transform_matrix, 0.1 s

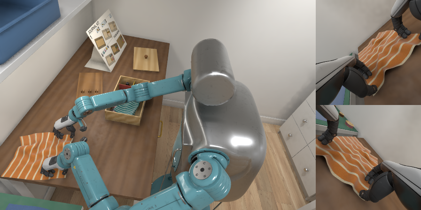R 671 -12 16, 0 1 -100, 97 23 0, 30, tips 15 25 124, 21 69 125, 4 69 125. L 624 168 16, 0 -1 -100, -99 -16 0, 30, tips 15 -25 124, 21 -69 125, 4 -70 125. Base. Camera 275 517 853, -1 -72 -70, -98 -12 14
right matrix: -0.226 0.974 -0.001 0.671 0.974 0.226 0.005 -0.012 0.005 0.000 -1.000 0.016; gripper: 0.030; thumb: 0.015 0.025 0.124; index: 0.021 0.069 0.125; middle: 0.004 0.069 0.125
left matrix: 0.163 -0.987 -0.002 0.624 -0.987 -0.163 -0.005 0.168 0.005 0.002 -1.000 0.016; gripper: 0.030; thumb: 0.015 -0.025 0.124; index: 0.021 -0.069 0.125; middle: 0.004 -0.070 0.125
base: 0.000 0.000 0.000

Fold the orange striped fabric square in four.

right matrix: -0.226 0.974 -0.001 0.671 0.974 0.226 0.005 -0.012 0.005 0.000 -1.000 0.012; thumb: 0.015 0.024 0.124; index: 0.021 0.070 0.125
left matrix: 0.163 -0.987 -0.002 0.624 -0.987 -0.163 -0.005 0.168 0.005 0.002 -1.000 0.012; thumb: 0.015 -0.024 0.124; middle: 0.005 -0.070 0.125
